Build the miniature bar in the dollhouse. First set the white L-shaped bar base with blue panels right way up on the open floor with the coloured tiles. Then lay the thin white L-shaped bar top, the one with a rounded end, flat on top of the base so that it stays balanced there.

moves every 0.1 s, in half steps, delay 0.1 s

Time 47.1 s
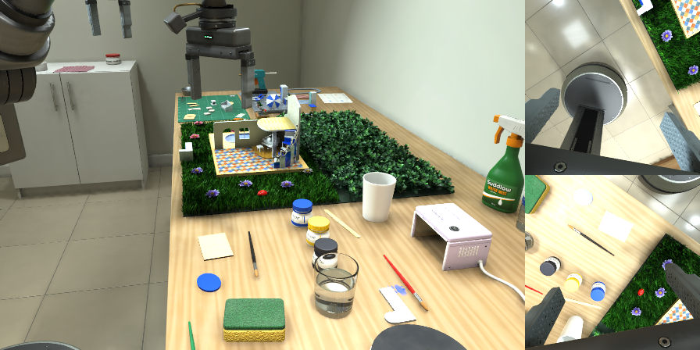C523 R480548441500600500418500557110e459467383 L406527524500600500582500443110e335450513

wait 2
R501502498
R504504493504502501500
R508508490507504502500
R510514485509506504500
R514518482510508506500e503526466
R515524479512510507500e504534460
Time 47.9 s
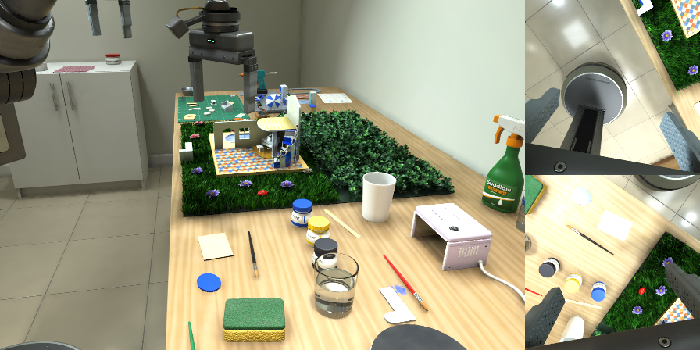C523 R482550439499600504419496559110e460471378 L406527524500600500582500443110e335450513

R515530479515510509500e509546454
R514538482517508510500e512558451
R512546484518508512500
R510556489518508514500
R508564498520506513500
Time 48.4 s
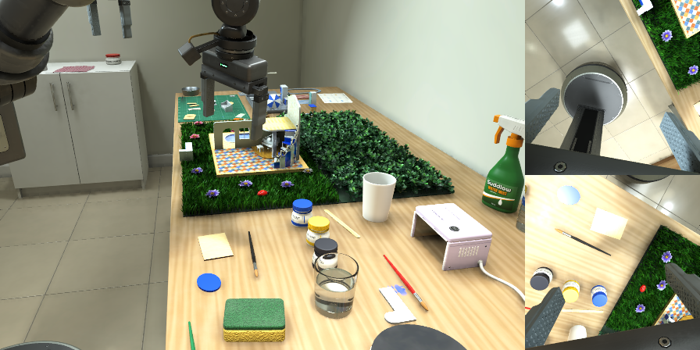C523 R486558434491598518425481563110e462484367 L406527524500600500582500443110e335450513

R503570512521502515500
R496576524521500515500e529602484
R489580538521496517500e531608494
R483574560523492517500e536610509
R478558589527488516500e539608531
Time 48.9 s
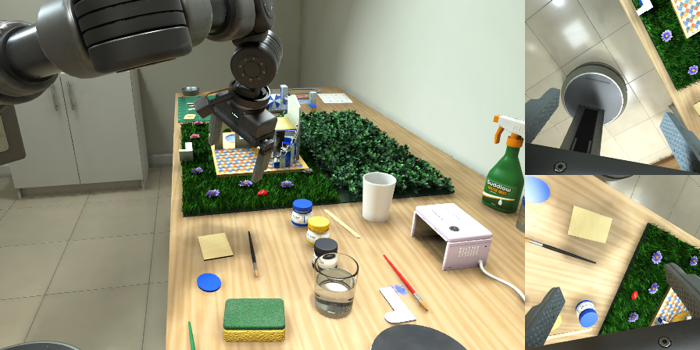C523 R486577438477590536430459559110e469509360 L406527524500600500582500443110e335450513

R472536619530484513500
R464514638534480512500e545596567
R452500647532474512500e546582587
R438492647526470514500e545568608
R422480651522464513500e545552631
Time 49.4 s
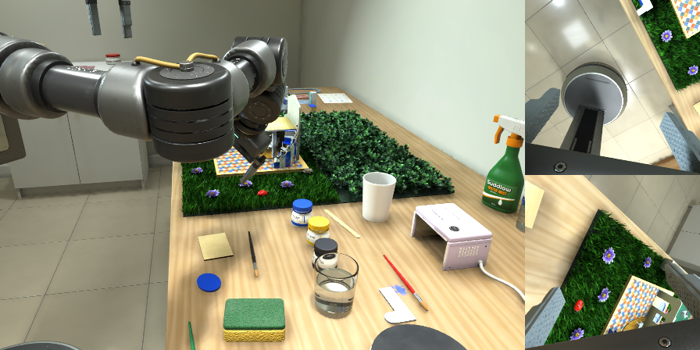C523 R477586468459575553430437534110e480535374 L406527525500600500582500443110e335450513

R410470646519460509500e540532643
R407462634516460504500e530508643
R403452625512458499500e522482652
R402448613508458492500e510462653
R402446600507458488500e498444648
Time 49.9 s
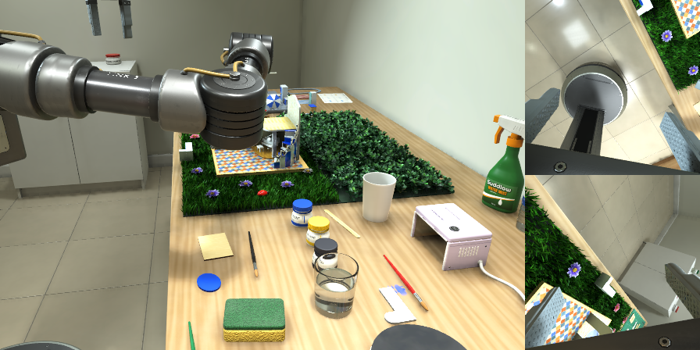C523 R455578504437563544429430498110e488541411 L406527525500600500582500443110e335451513

R405446587504460482500e489430644
R412448575503464479500e476416628
R429464560497468472500e467408616
R469500539491480465500e462416591
R513534519485492460500e465428563
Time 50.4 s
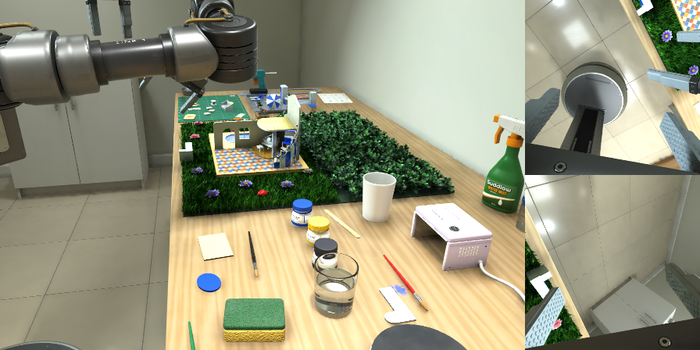C523 R432565525436574523423443471110e484522447 L406527525500600500582500443110e335450513

R547548504483500459500e470438543
R564542498483504459500e470444537
R567532495483504459500e471446531
R568522492485504460500e470448527
R566512491488504464500e472452520
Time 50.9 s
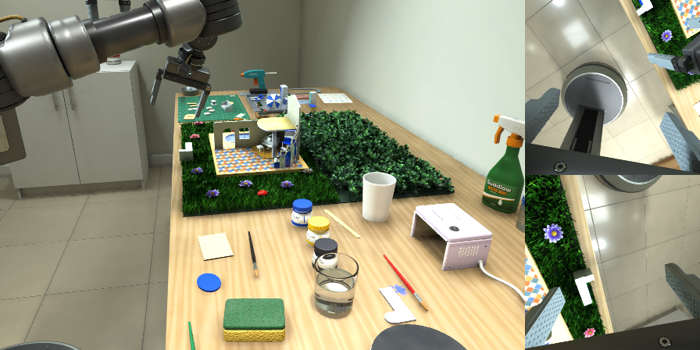C523 R442575527466593510408469476110e475505459 L406527524500600500582500443110e335450513

R563504489489504468500e476460517
R557498489490502472500e477464514
R549496491492502477500e480470511
R539494492495502481500e484476508
R531494494496502485500e489482505
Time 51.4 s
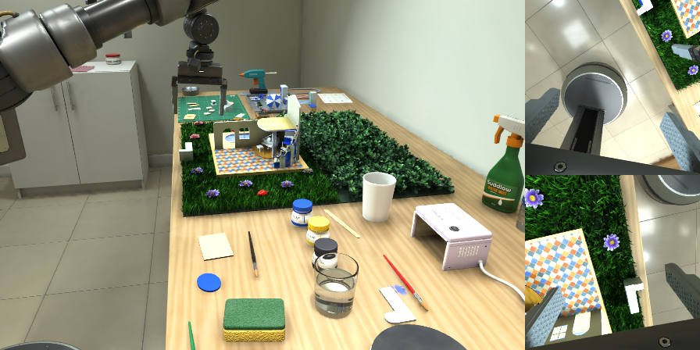C523 R457576525492600502402493480110e469495463 L406527524500600500582500443110e335450513

R520496497497502490500e492488502
R510498497
hold
hold
hold
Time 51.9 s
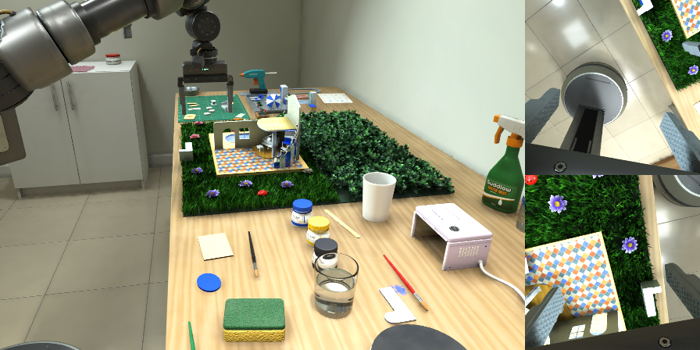C523 R462575524500600500402500482110e467493464 L406527524500600500582500443110e335450513

R488512518500500500491e487500520 L476498496
R477526537500500500473e473502540 L454498491
R462540558e462514560 L433498491
R453548572499500498463e457532571 L425500489
R451556579e449546580 L435500490
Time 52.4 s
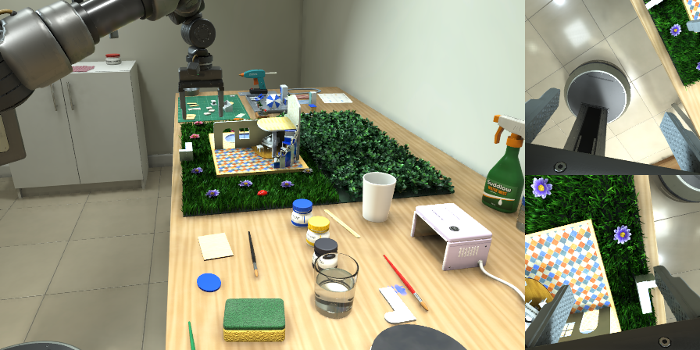C523 R457581533500600500402500481080e463494471 L396527523500600500582500443110e327447515

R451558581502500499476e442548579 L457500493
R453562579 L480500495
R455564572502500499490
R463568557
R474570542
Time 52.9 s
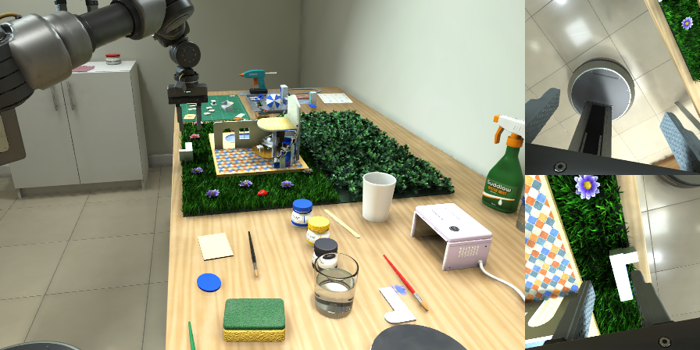C523 R444599553500600500402500481041e444510494 L388527521500600500582500443110e319444517

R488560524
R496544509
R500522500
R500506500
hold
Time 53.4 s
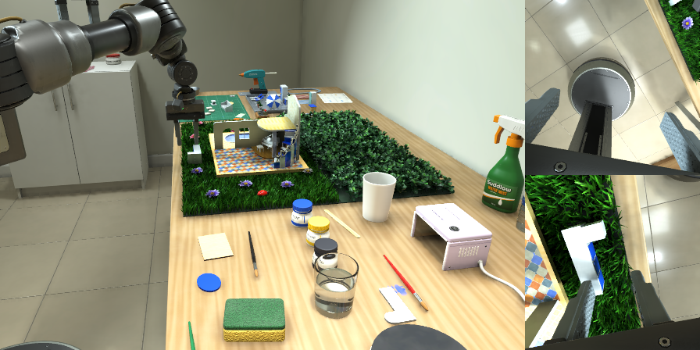C523 R442609556500600500402500481041e441518497 L388527521500600500582500443110e319444517

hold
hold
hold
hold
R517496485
